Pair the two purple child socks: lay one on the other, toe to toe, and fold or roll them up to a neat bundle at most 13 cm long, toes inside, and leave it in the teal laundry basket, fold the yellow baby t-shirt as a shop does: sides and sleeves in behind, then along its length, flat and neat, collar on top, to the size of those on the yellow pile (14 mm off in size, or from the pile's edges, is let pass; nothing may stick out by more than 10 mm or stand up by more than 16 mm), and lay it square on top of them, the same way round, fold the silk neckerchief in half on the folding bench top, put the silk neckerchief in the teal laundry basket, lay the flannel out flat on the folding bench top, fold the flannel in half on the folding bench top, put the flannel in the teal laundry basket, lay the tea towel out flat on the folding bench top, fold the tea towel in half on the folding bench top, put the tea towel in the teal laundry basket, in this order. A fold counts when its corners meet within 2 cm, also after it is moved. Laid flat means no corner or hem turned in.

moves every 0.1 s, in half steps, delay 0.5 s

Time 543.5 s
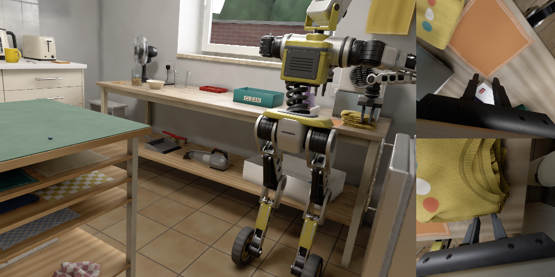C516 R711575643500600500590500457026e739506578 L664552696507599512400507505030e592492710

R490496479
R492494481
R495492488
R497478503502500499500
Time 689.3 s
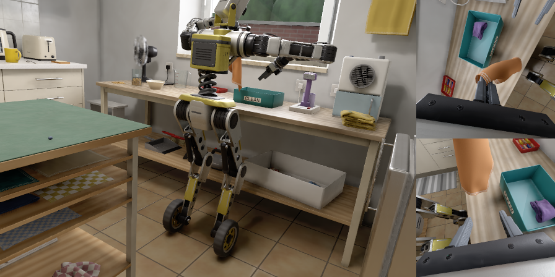C516 R585537724446570546557490581060e640495631 L548503750529589536461545420002e477470775

hold
hold
hold
hold
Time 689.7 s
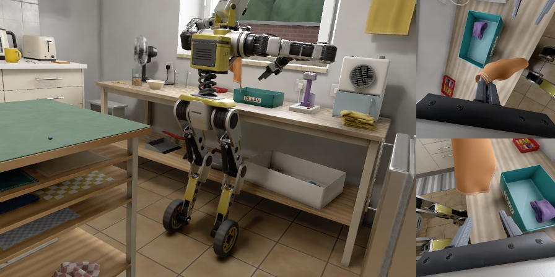C516 R585537724446570546557490581060e640495631 L548503750529589536461545420002e477470775

hold
hold
hold
hold
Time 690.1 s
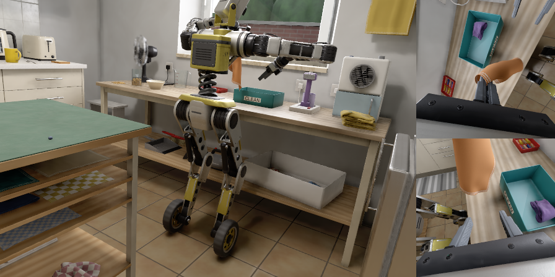C516 R585537724446570546557490581060e640495631 L548503750529589536461545420002e477470775

hold
hold
hold
hold
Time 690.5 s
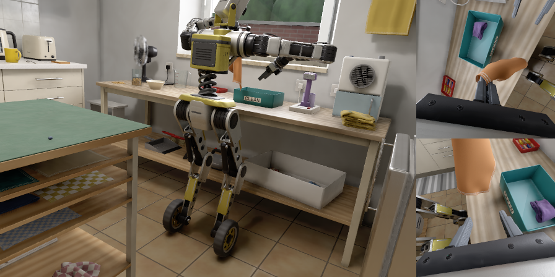C516 R585537724446570546557490581060e640495631 L548503750529589536461545420002e477470775

hold
hold
hold
hold
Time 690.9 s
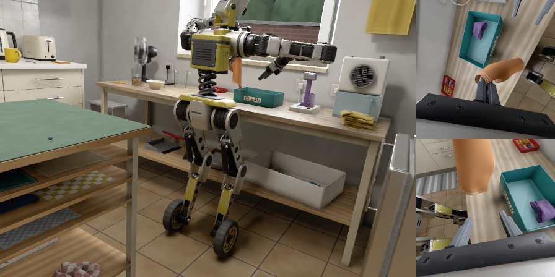C516 R585537724446570546557490581060e640495631 L548503750529589536461545420002e477470775

hold
hold
hold
hold
